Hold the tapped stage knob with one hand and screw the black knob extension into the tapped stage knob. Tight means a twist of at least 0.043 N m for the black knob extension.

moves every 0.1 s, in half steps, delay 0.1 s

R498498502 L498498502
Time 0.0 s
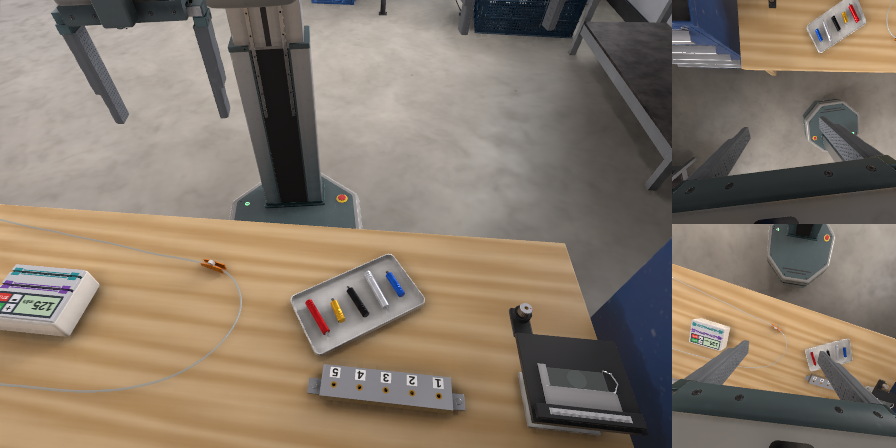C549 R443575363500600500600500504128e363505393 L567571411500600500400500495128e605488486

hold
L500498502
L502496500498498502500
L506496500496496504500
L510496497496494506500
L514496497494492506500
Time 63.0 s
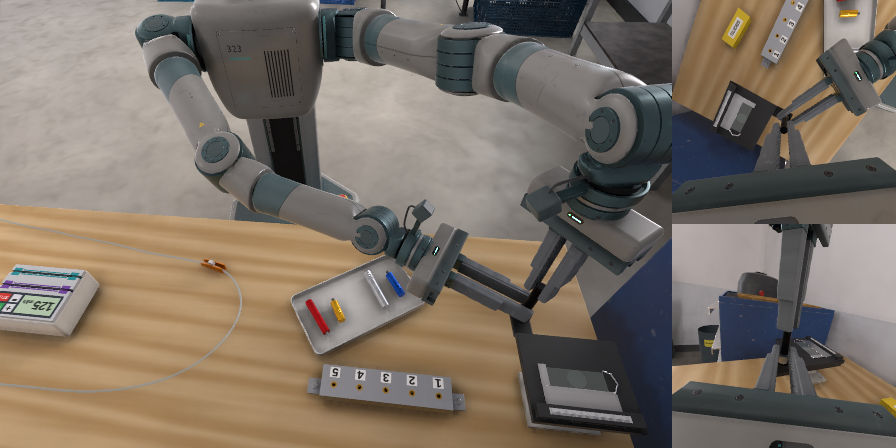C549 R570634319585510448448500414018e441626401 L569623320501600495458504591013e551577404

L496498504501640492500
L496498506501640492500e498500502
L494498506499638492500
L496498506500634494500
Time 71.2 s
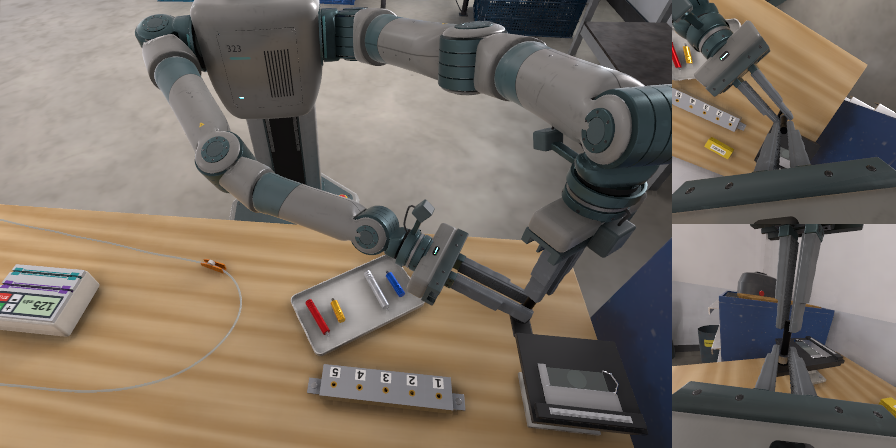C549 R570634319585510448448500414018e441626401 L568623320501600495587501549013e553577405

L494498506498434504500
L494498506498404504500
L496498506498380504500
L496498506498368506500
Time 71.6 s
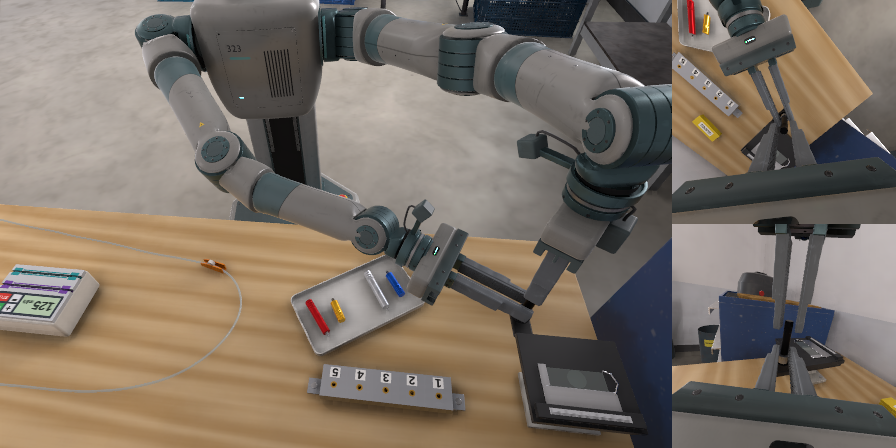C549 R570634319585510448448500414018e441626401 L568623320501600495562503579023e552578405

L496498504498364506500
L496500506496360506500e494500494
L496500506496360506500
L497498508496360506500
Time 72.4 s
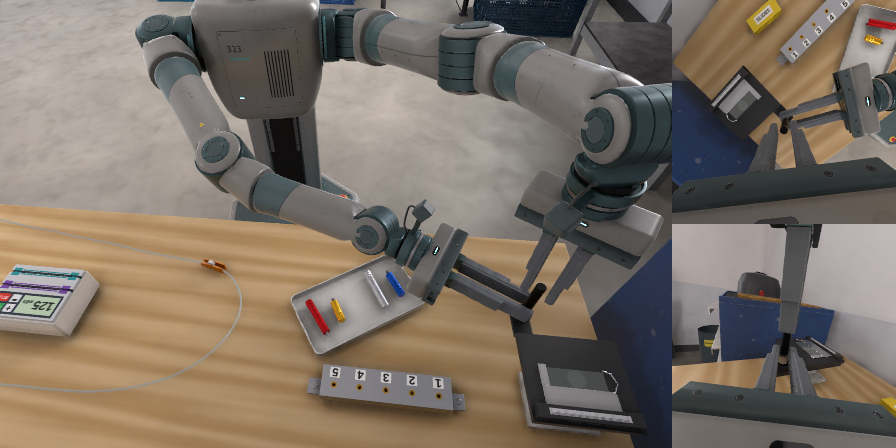C549 R570634319585510448448500414018e441626401 L568623320501600495419504558023e552577405

L496498506498360506500e490500497
L496498506498360506500
L496498506498358506500
L494498506496358506500
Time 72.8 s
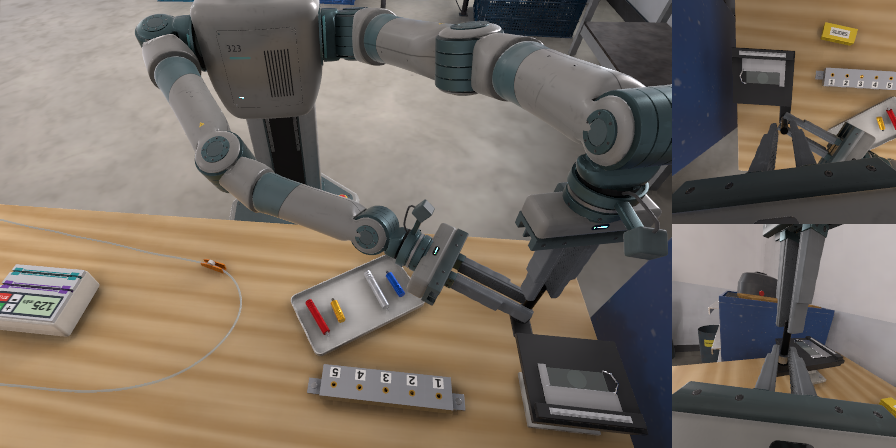C549 R570634319585510448448500414018e441626401 L569623319501600495402501481023e551577404

L497500508496360506500
L499498508496360506500
L497498508497360508500
L494498506499360508500
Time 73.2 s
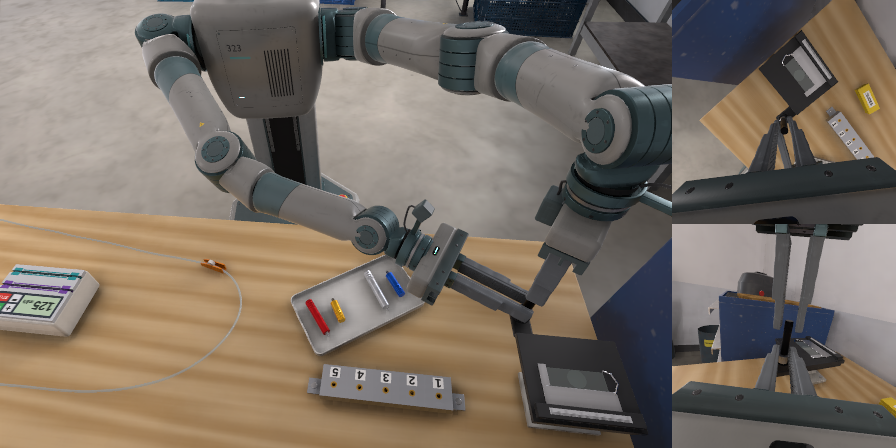C549 R570634319585510448448500415018e441626401 L569623320502600495447497415023e553577405

L496498506498360506500e477500492
L496498506498360506500
L496498506496360506500
L496496506496360506500
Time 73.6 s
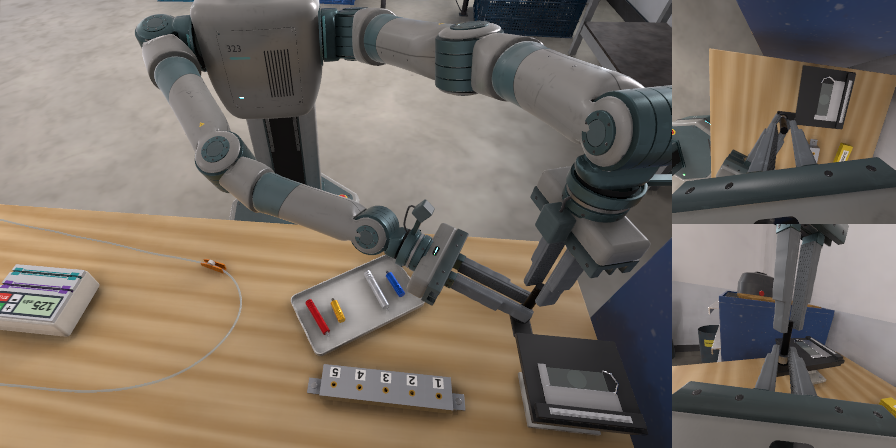C549 R570634319585510448448500414018e441626401 L568623320502600496525495403023e551577404

L496498506496362506500
L494498504498368506500
L494498504498392504500
L496498506498424504488
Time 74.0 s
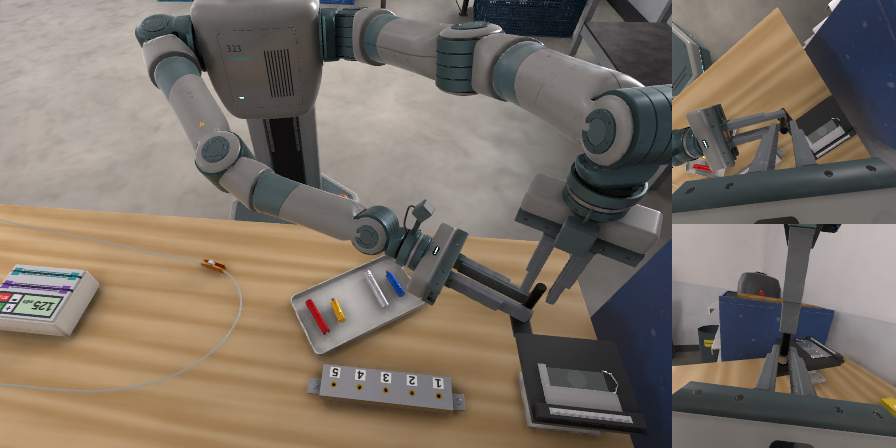C549 R570634319585510448448500414018e441626401 L568623320501600495586496450023e551577404

L496498506498470500500
L499498508500512500500
L497500508500558496496
L497500508502594494500e494500496
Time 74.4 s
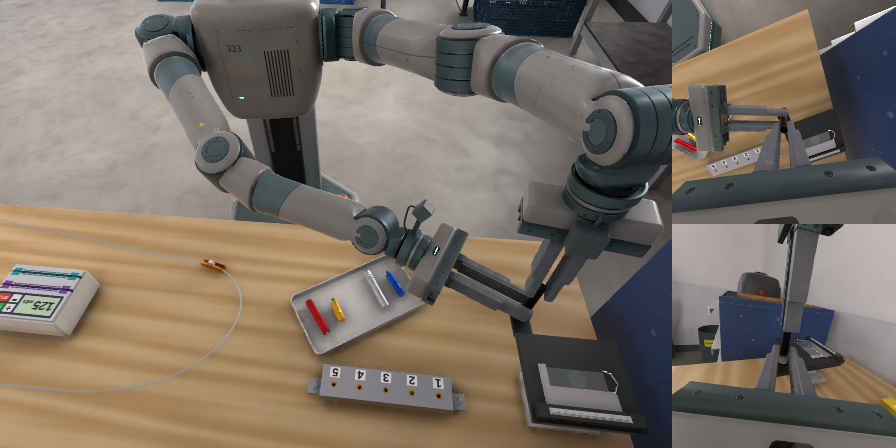C549 R570634319585510448448500414018e441626401 L568623319501600495593497464013e551577404

L497500508502618494500e494498498
L499498508503632492500
L498498506501638492500
L498498506501640492500
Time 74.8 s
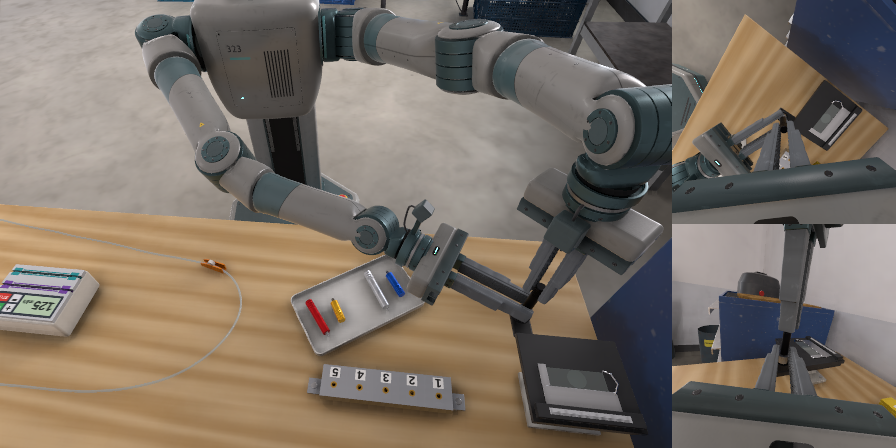C549 R570634319585510448448500414018e441626401 L568623320501600495551496414013e551577404

L498498506501640492500
L498498506501638492500
L498498504499638492500
L498498504499638492500
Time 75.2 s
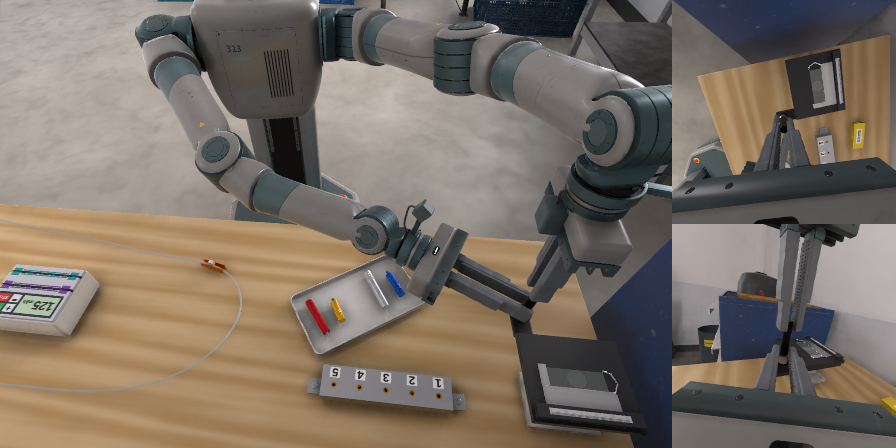C549 R570634319585510448448500415018e441626401 L568623320501600496463497407013e550577404

L498498504499640492500
L498498504501640492500
L498498504501640492500
L498498502501640492500e486498495
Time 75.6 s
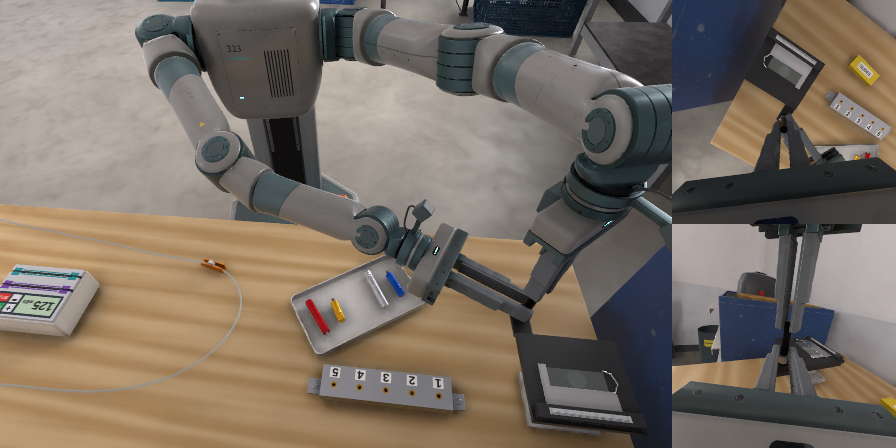C549 R570634319585510448448500415018e441626401 L568623320501600496411499454013e552578404

L498498502501640492500
L498498502501640492500
R496496506 L496498502501638492500
L496500502499638492500
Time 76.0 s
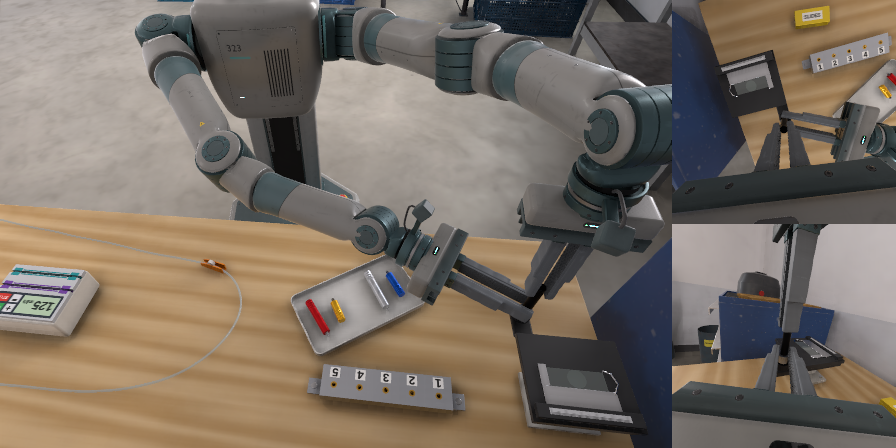C549 R570634319585510448448500415018e441626401 L569623320501600496405502532013e551577404

L496500502499640492500
L496498502499640492500
L494498502501640492500
R496496504 L494500502501640492500
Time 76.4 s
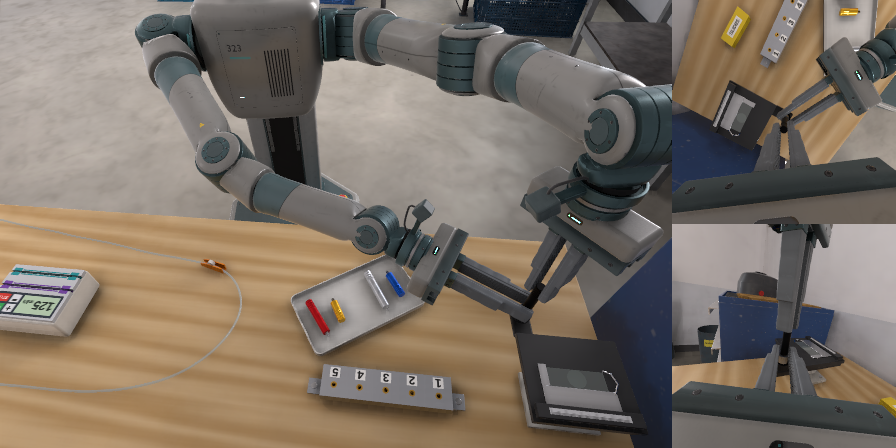C549 R570634319585510448448500415018e441626401 L569623320501600496458504591013e552577404

L494500504501640492500
L494500504500640494500e498500496
L494500504502638494500
L494500504502634494500
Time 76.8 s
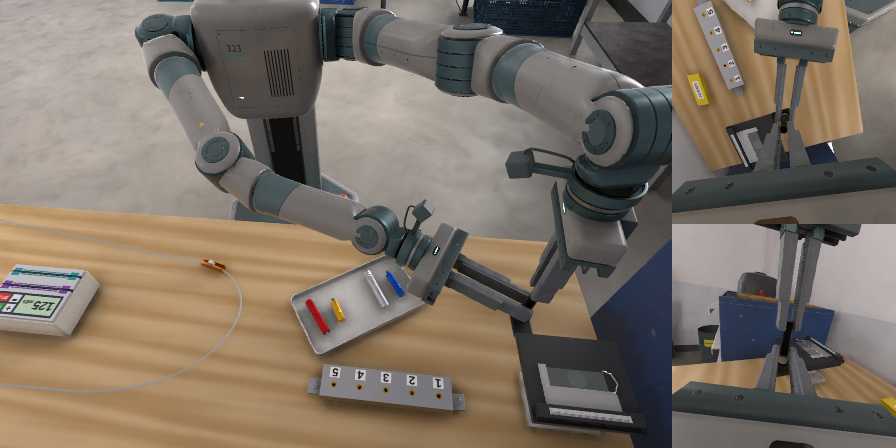C549 R570634319585510448448500415018e441626401 L569623320502600495537504593013e551578404

L494498506502612494500
L494498506502584496500
L494498506500550498500
L494498506500524500500
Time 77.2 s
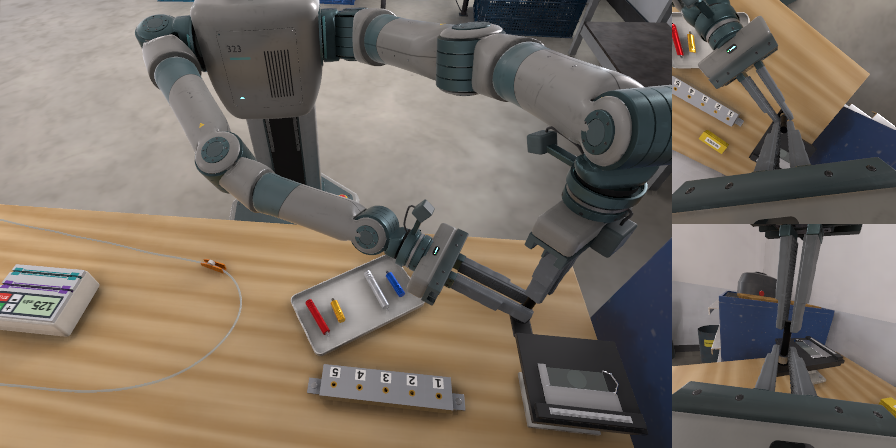C549 R570634319585510448448500414018e441626401 L569623319502600495584501554013e552577404

hold
hold
hold
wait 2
L494498506500486502510
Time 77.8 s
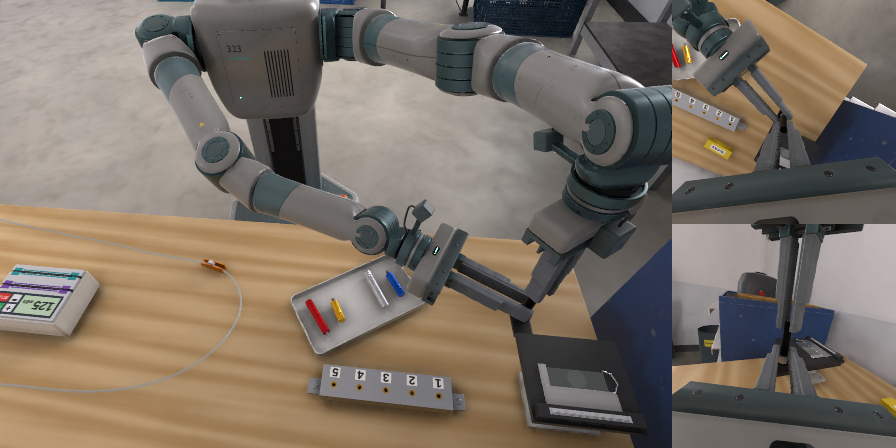C549 R570634319585510448448500414018e441626401 L569623319502600495587501548013e551577404

L494498506500468502500
L497500508498434504500
L497500508498404504500
L499500508498380504500
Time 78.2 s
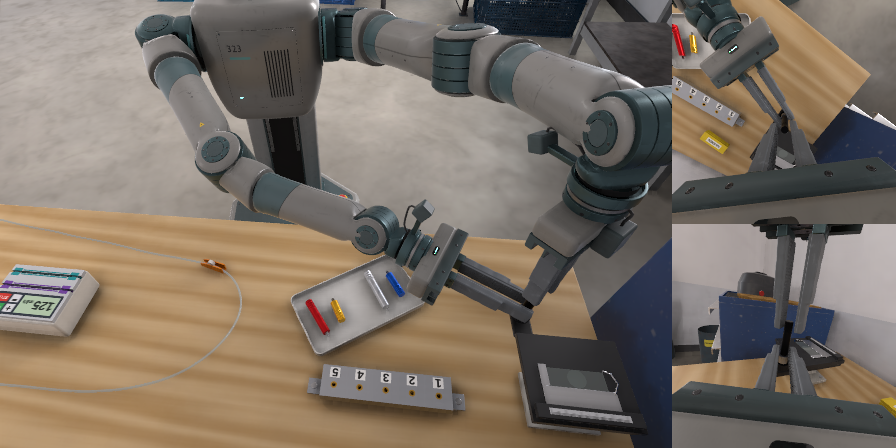C549 R570634319585510448448500414018e441626401 L568623319501600495579502562023e550577404

L496498506498368506500
L494498506498362506500
L497498508496360506500e500500498
L497498508496360506500e502498498
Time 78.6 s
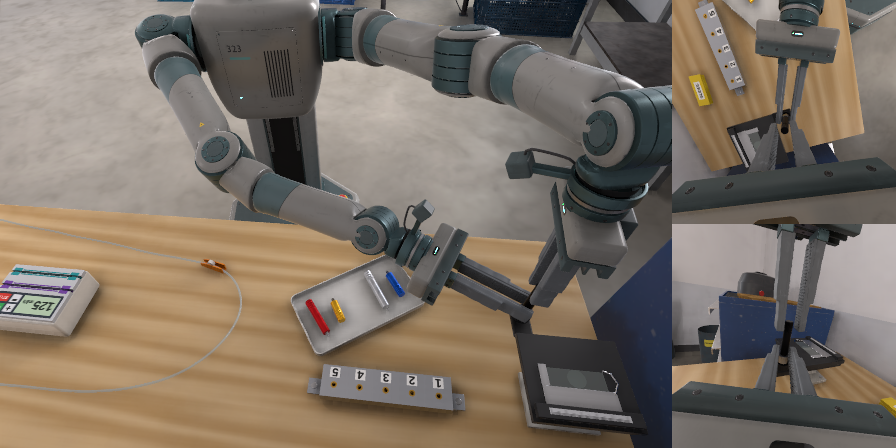C549 R570634319585510448448500414018e441626401 L568623319501600495518504598023e550578404

L497498508496360506500e498498496
L494498506496360506500e491502493
L496498506498360506500e486504495
L496498506498360506500
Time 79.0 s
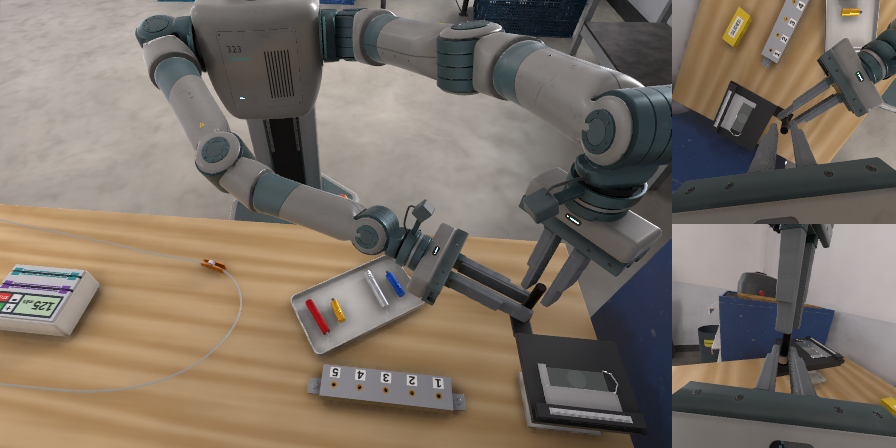C549 R570634319585510448448500414018e441626401 L568623320502600495440505580023e552577405

L496498506499360508500
L496500506496360506500
L496498506496360506500
L497498508496360506500
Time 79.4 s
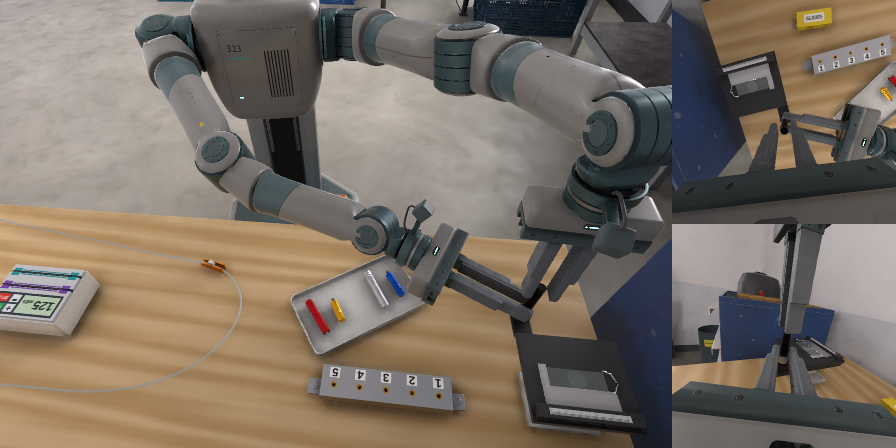C549 R570634319585510448448500414018e441626401 L568623319501600495401502511023e551577404

L495498508497358508500
L494498506499358508500
L496498506499360508500
L496498506498360506500e481498493
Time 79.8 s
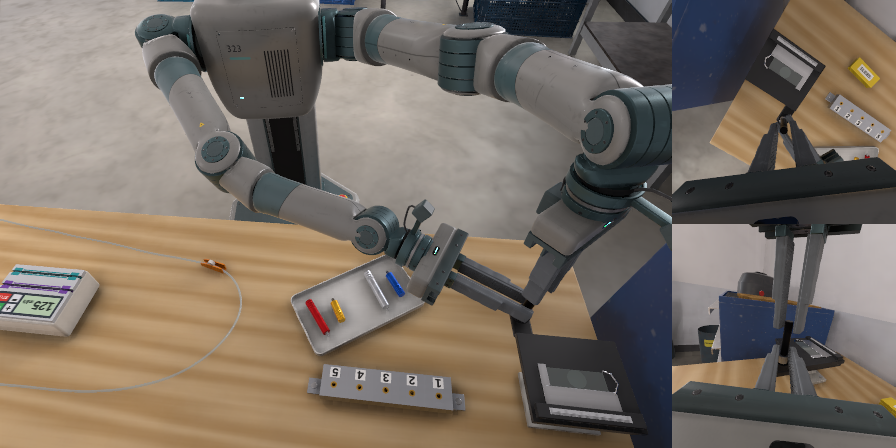C549 R570634319585510448448500414018e441626401 L569623320501600495424498435023e552578404

L496500506498360506500
L499498508496360506500
L494498506496360506500
L496498506496360506500
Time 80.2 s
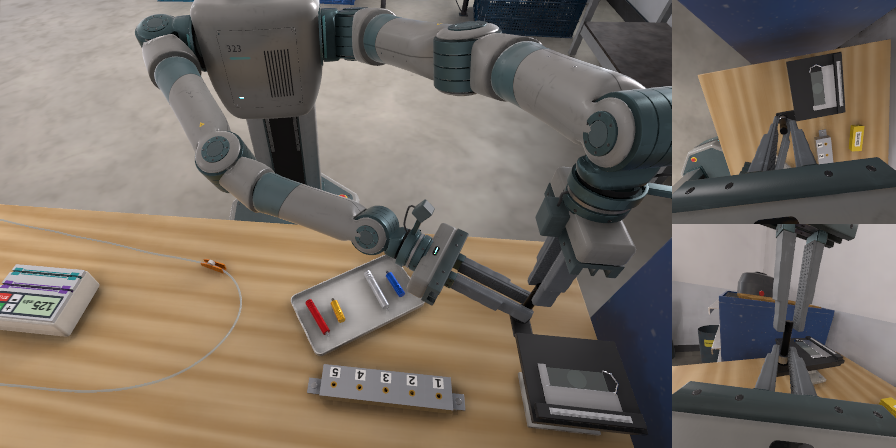C549 R570634319585510448448500414018e441626401 L568623319501600495495496400023e550577404

L496498506496360506500
L494498506496362506500
L496498506498368506500
L496498506498392506500
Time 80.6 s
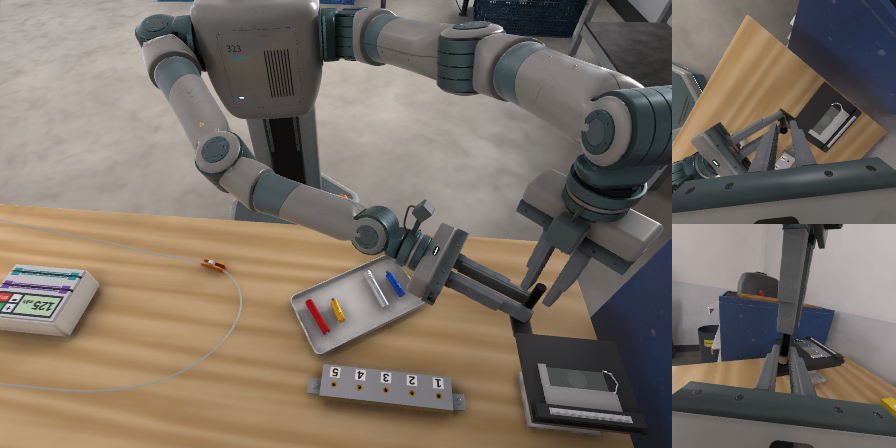C549 R570634319585510448448500414018e441626401 L568623320502600495569495428023e552577405

L494498504498424504488
L496498506498470500500
L497498508500512498496
L496498506500558496500e492498495
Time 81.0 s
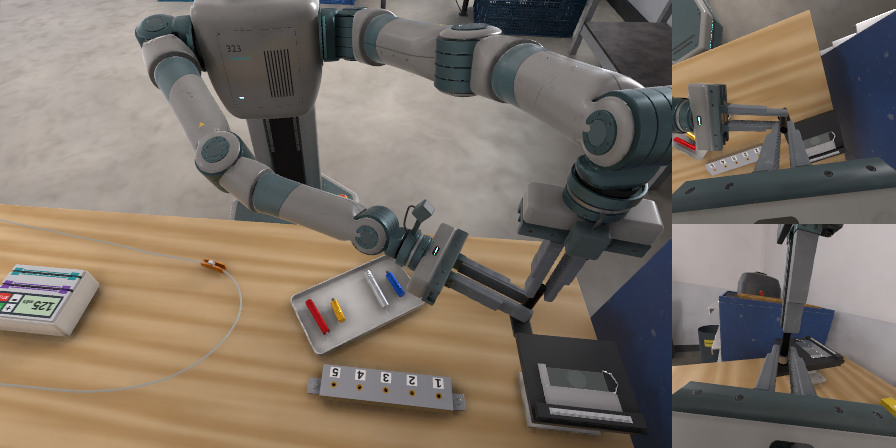C549 R570634319585510448448500414018e441626401 L568623319501600495595497470013e551578404

L496498506502592496500
L496498506502620494500
L498498506501632492500
L498498506501638492500
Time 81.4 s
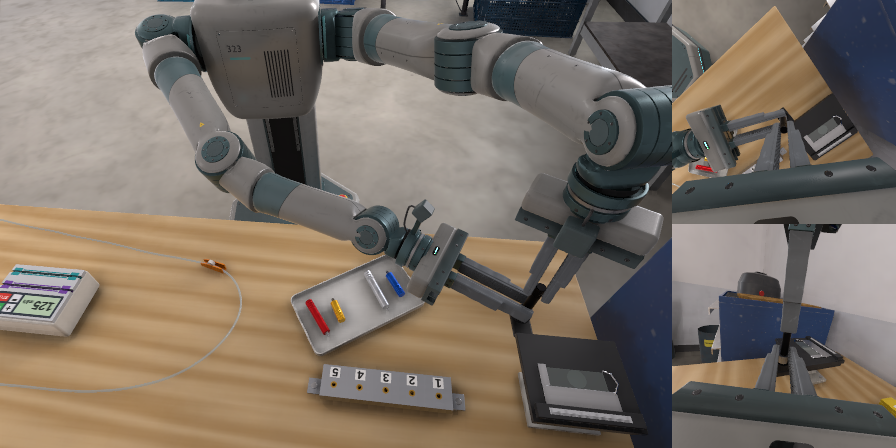C549 R570634319585510448448500414018e441626401 L568623320501600495567496426013e550577404

L498498506501638492500
L498498506499638492500
L498498506499640492500
L498498504499640492500e500500500
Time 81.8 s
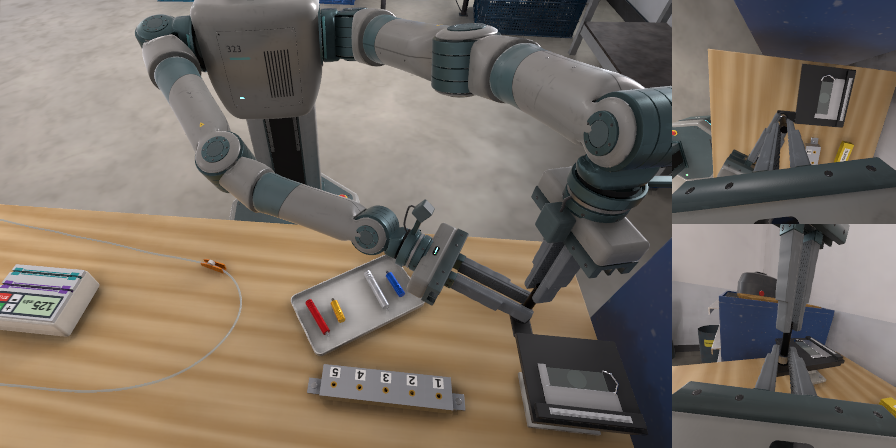C549 R570634319585510448448500414018e441626401 L568623320501600496503496400013e550578404

L498498504501640492500
L498498504501638492500
L498498504501638492500
L498498504499640492500
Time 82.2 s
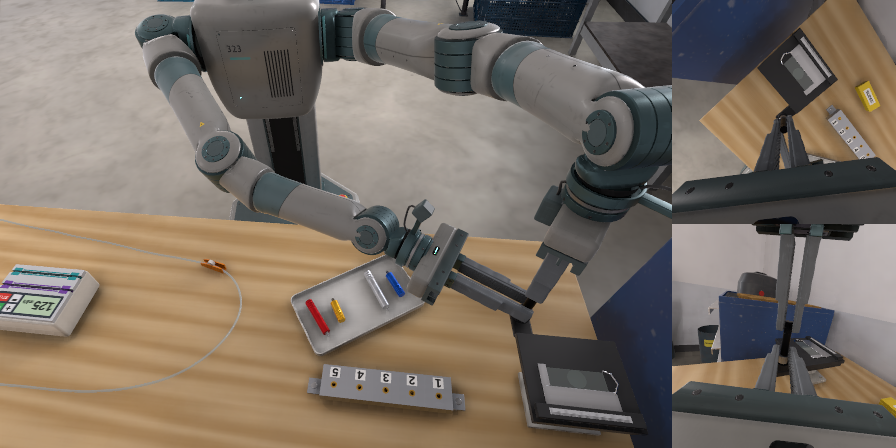C549 R570634319585510448448500415018e441626401 L568623320501600496430498429013e551577404

L498498504499640492500
L498498504501640492500
L496498504501640492500
L496498502501640492500
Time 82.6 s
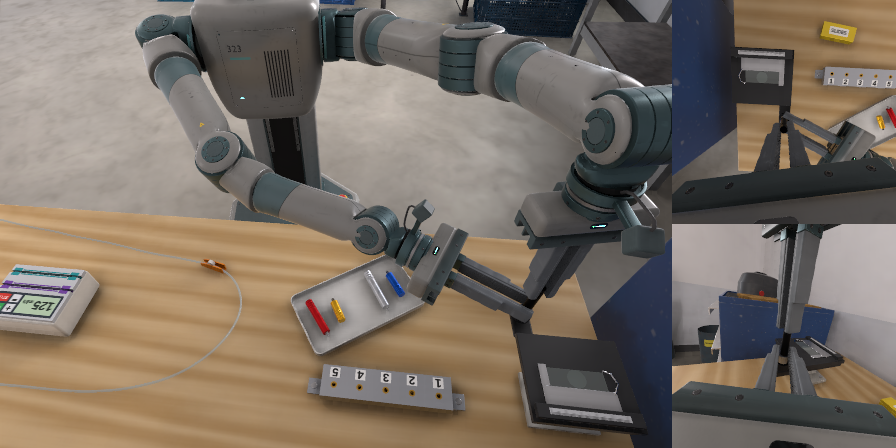C549 R570634319585510448448500415018e441626401 L568623320501600495400501502013e553578405

L496498502501640492500e483500493
L496498502501638492500
L496498504501638492500
L496498504499640492500
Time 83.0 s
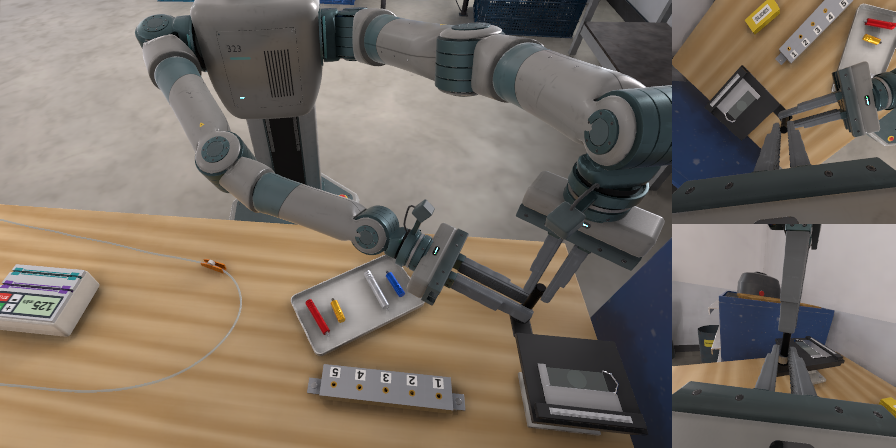C549 R570634319585510448448500414018e441626401 L569623320501600496433504574013e551577404

L496498504499640492500
L494498504500640494500
L494498504502640494500
L494498504502640494500
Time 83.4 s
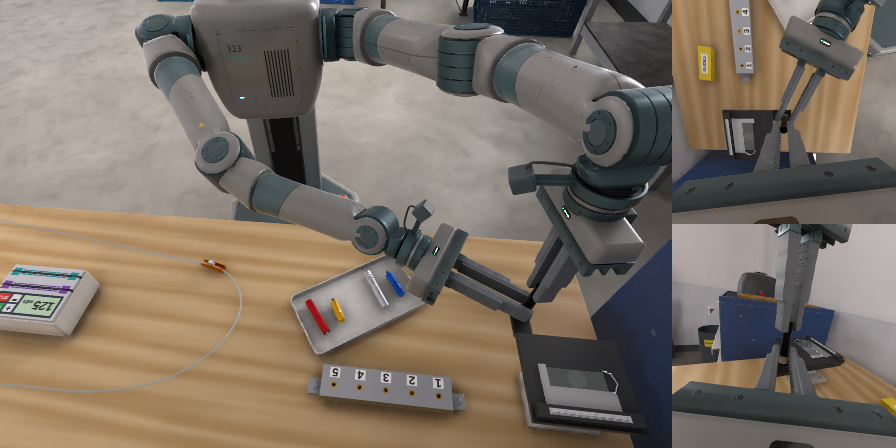C549 R570634319585510448448500414018e441626401 L569623320501600495517504598013e551578404

L494498504502634494500
L494498506500612494500e502500498
L494498506500584496500
L496498506500550498500
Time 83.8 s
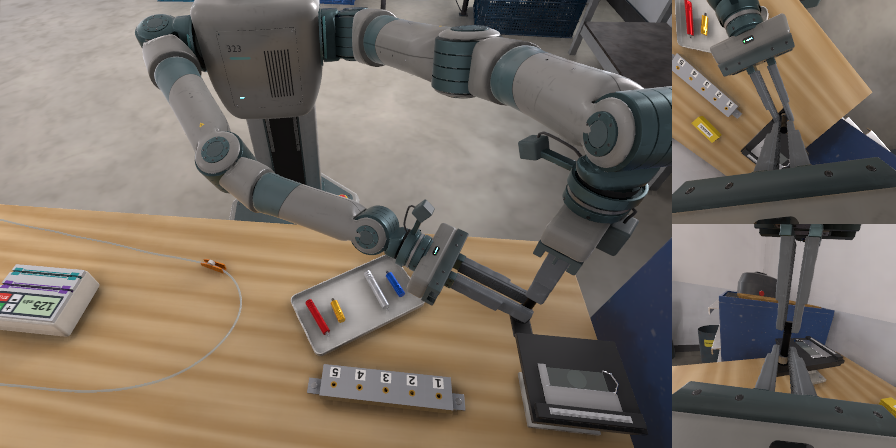C549 R570634319585510448448500414018e441626401 L569623320502600496575502567013e550578404

hold
hold
L494498506
hold
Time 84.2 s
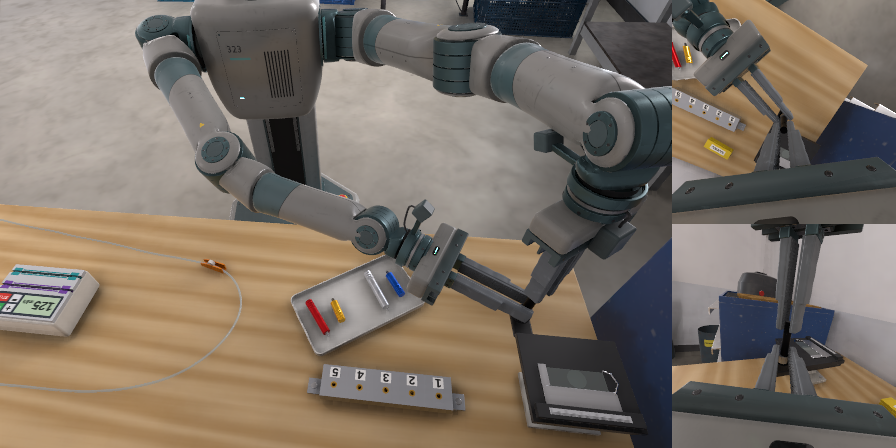C549 R570634319585510448448500414018e441626401 L569623320501600495587501549013e550577404

hold
hold
L496498506498486500510
L496498506498468502500
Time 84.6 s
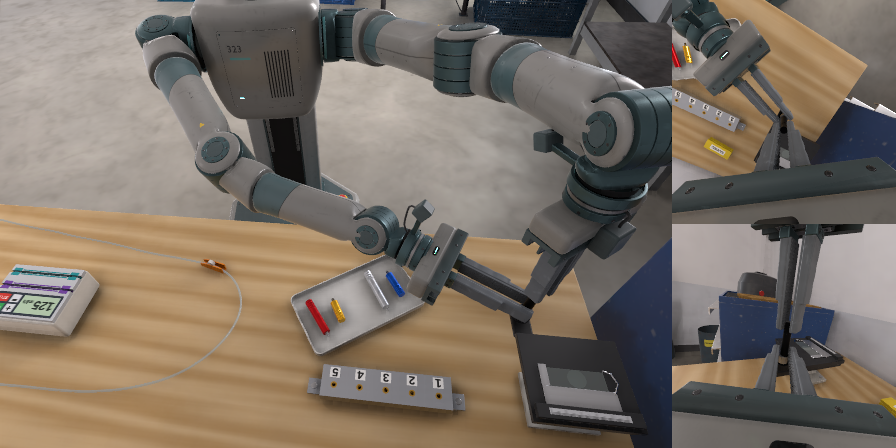C549 R570634319585510448448500414018e441626401 L569623320502600495587501549013e550577404

L496498506498434502500
L496498506498404504500
L494498506498380506500
L497500508498368506500
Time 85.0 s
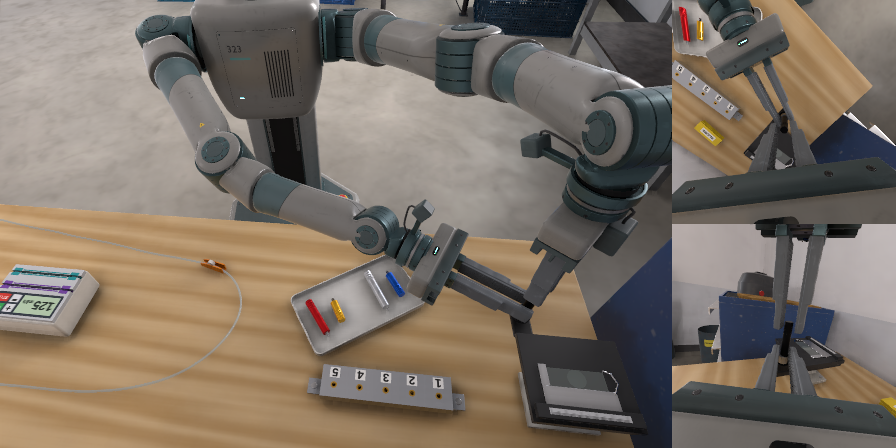C549 R570634319585510448448500414018e441626401 L568623319502600495568503573023e551578404

L497500508498364506500e494502498
L497500508498362506500e496502498
L496498506496360506500e498500496
L496496506496360506500
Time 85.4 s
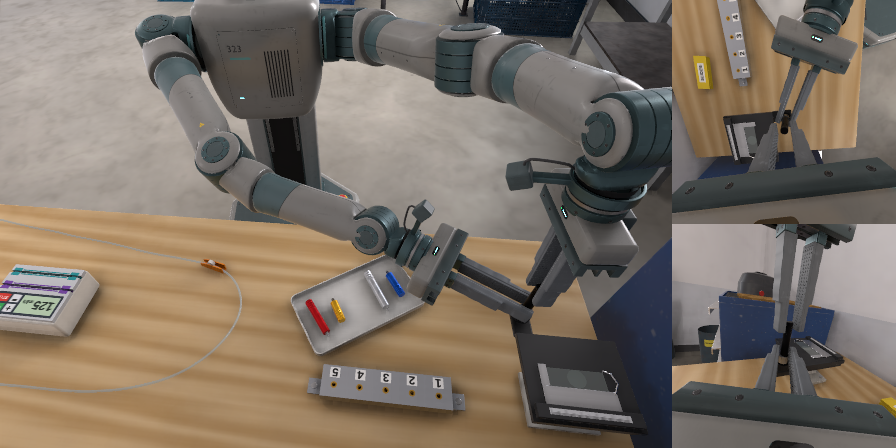C549 R570634319585510448448500414018e441626401 L568623320502600495497505600023e551577404

L496498506496358506500
L496498506498360506500
L496498506498360506500
L494498506499360508500
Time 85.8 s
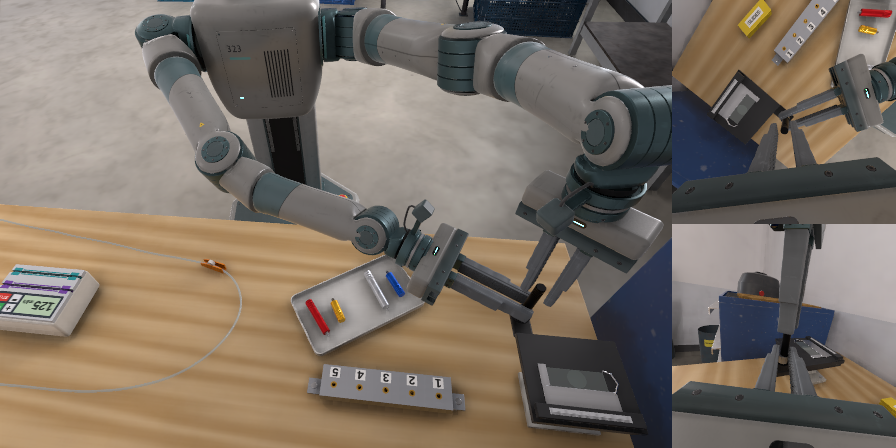C549 R570634319585510448448500414018e441626401 L569623320502600495425505566023e552578404

L495498508496360506500
L497500508496358506500e502500500
L497500508496360506500e498498496
L496498506496360506500e487498491
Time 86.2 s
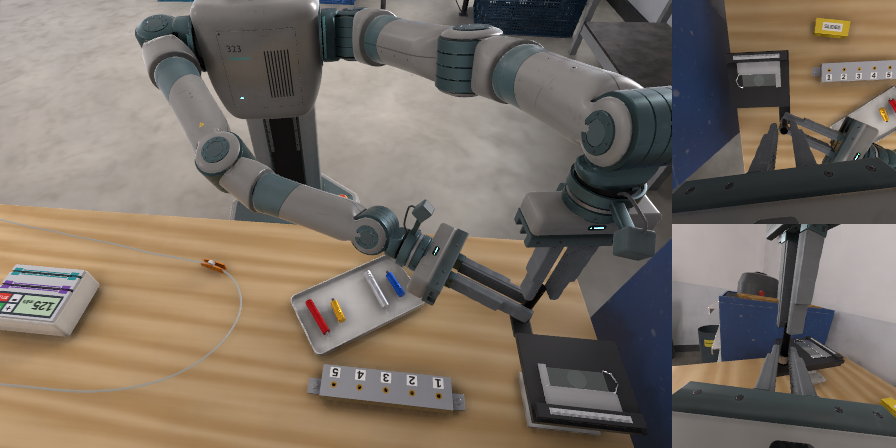C549 R570634319585510448448500414018e441626401 L569623320502600495402501481023e552577404

L494496506497360508500
L496498506497360508500
L496498506497360508500
L496498506498360506500
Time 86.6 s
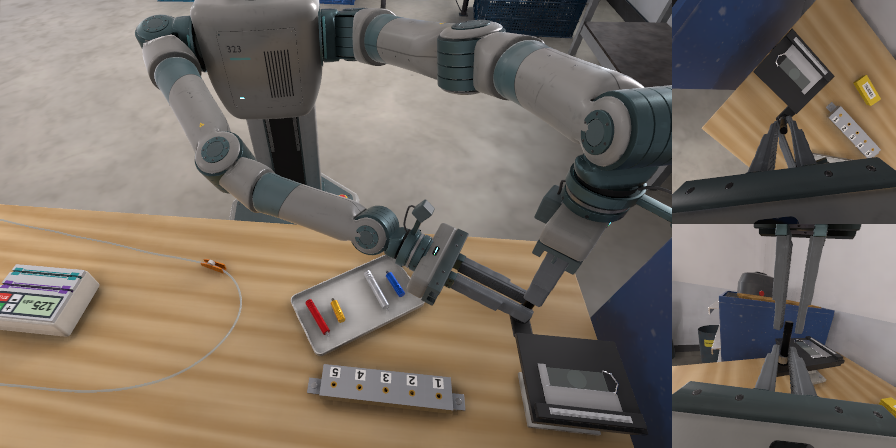C549 R570634319585510448448500414018e441626401 L569623320502600495439497421023e552577405

L494498506498360506500
L494498506498360506500
L496498506496358506500
L498498506496360506500e496500498
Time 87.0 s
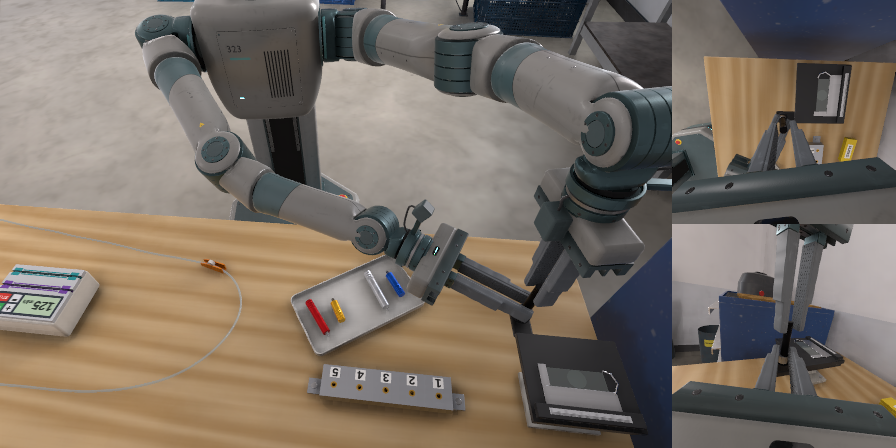C549 R570634319585510448448500414018e441626401 L568623320502600495515495401023e551578404

L496498506496362506500
L496498506496370506500
L496498506498392506500
L496498506498424504487
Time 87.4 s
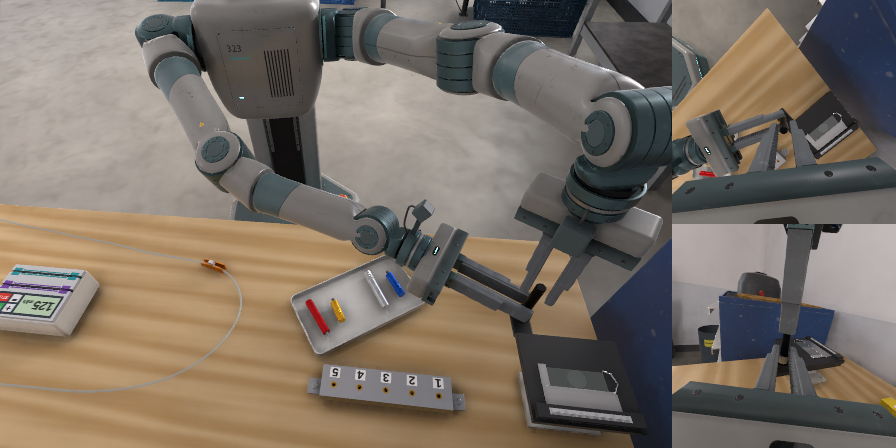C549 R570634319585510448448500414018e441626401 L568623320502600495582496442023e552577404

L496498506500470502500
L496498506500512498500
L496498506500558496496
L496498506500594494496
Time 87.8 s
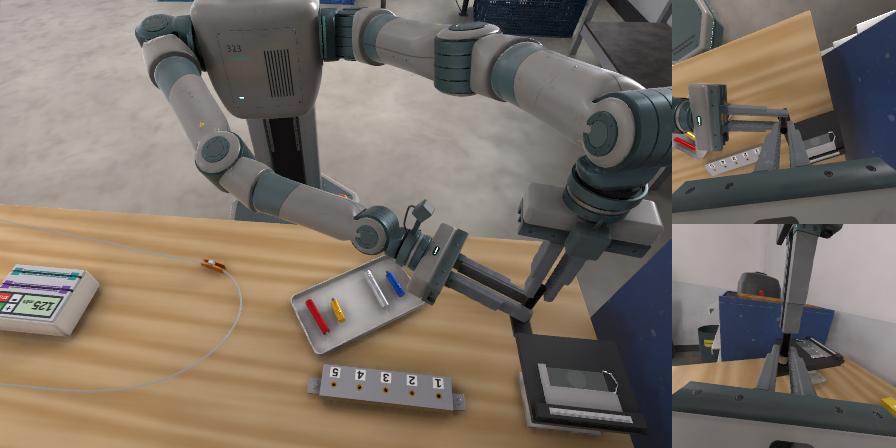C549 R570634319585510448448500414018e441626401 L568623320501600496595498467013e550577404

L496498506500622494504
L496498506501634492500
L498498504501640492500
L498498504501642490500e483498493
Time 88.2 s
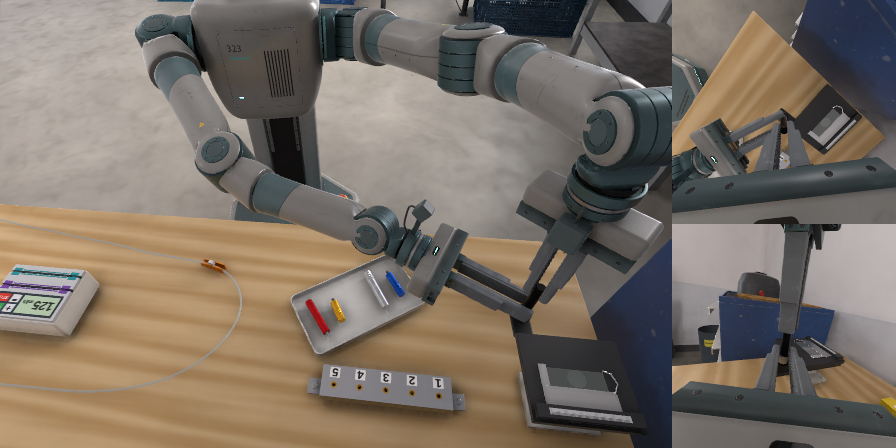C549 R570634319585510448448500414018e441626401 L568623320501600495558496419013e552578404

L498498504501642492500
L498498504499644492500
L498498504499642492500
L498498504499642492500
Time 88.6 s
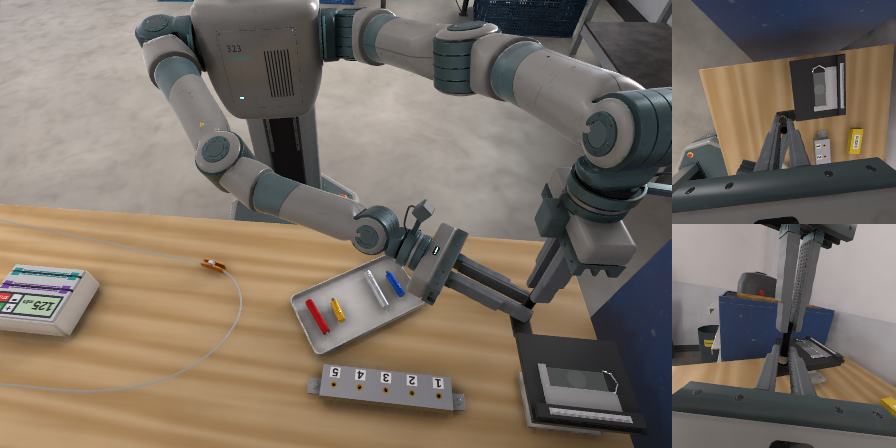C549 R570634319585510448448500415018e441626401 L568623320501600496480496402013e550577404

L498498504501642492500
L496498504501644492500
L496498504501644492500
L496498504502644494500
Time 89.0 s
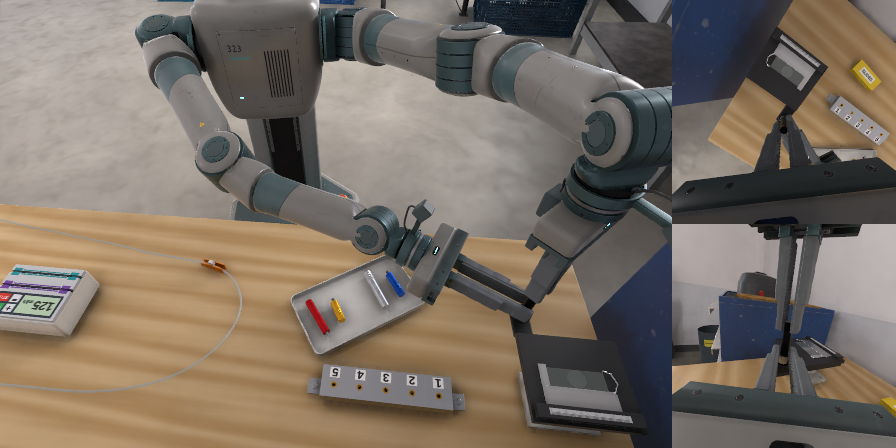C549 R570634319585510448448500415018e441626401 L568623320501600496414499449013e551578404

L496498504502642494500
L496498504501642492500e488498495
L496498504501642490500
L496498504499642490500
